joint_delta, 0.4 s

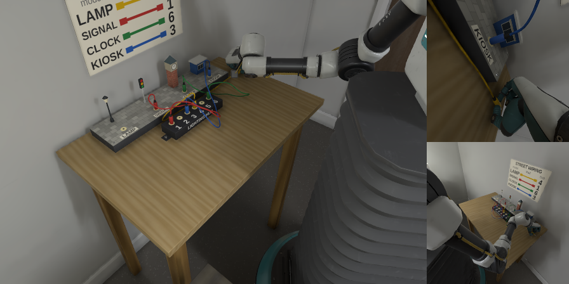R joints 6 27 77 -18 -65 28, 409 -555 0, -28 -45 -85, 85 -53 0, 2, tips 18 35 106, 18 58 108, 7 45 63, -10 43 56, -22 42 51. Torso joints 389. Base. Camera 362 514 633, 11 -72 -69, -99 -14 -1

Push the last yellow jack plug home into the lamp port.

R500500500500500500499t501500500i499500500m500500500r500500499l500500500 B500500500
